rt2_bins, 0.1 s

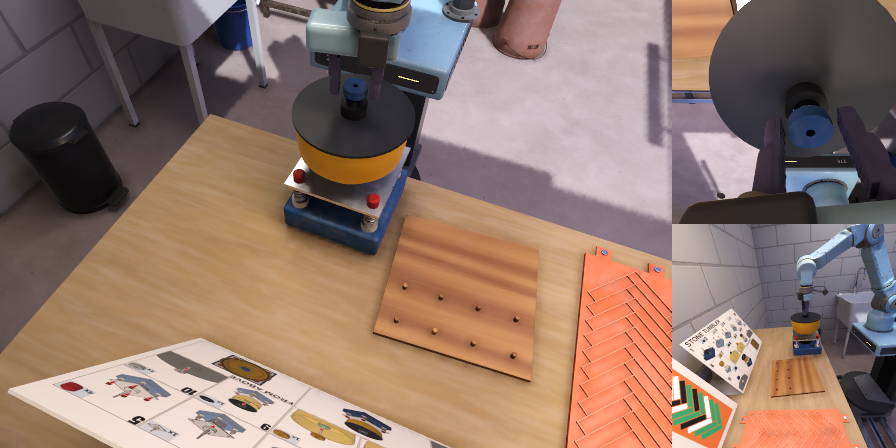R 566 152 250, 0 0 -100, 22 -98 0, 39. Base. Camera 1016 275 605, -55 -19 -82, -37 93 3

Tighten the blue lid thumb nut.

0 126 126 128 128 127 169 118 128 128 128
